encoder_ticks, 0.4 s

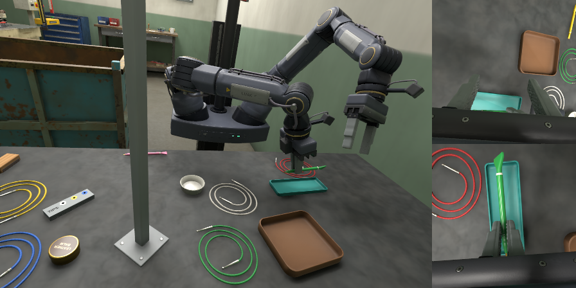R joints -10 78 60 54 -60 77 -42, 542 164 77, -5 32 -95, 99 16 0, 8. L joints 7 28 7 77 -14 51 19, 615 256 199, 42 -17 -89, 25 -92 29, 70. Torso joints 427. Camera 1070 -187 428, -87 16 -47, 11 99 13
1936,2936,2732,2663,1360,2923,1569,8,2125,2366,2127,2922,1888,2628,2264,70,427

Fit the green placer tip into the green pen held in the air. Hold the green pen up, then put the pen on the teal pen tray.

1945,2945,2723,2680,1356,2903,1573,0,2125,2366,2127,2922,1888,2628,2264,70,427
